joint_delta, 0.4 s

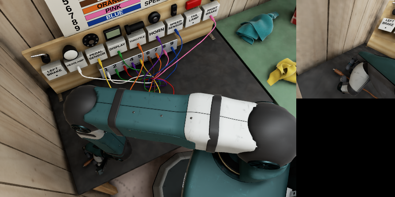R joints -11 89 100 -53 40, 519 119 30, 16 42 -89, 94 -35 0, 12, tips 17 28 106, 17 66 107, 6 43 74. Torso joints 935. Base. Camera 188 181 990, 21 -39 -90, -92 -39 -4

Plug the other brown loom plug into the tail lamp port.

R499510484505501501t500500500i500500500m500500500 B500500500
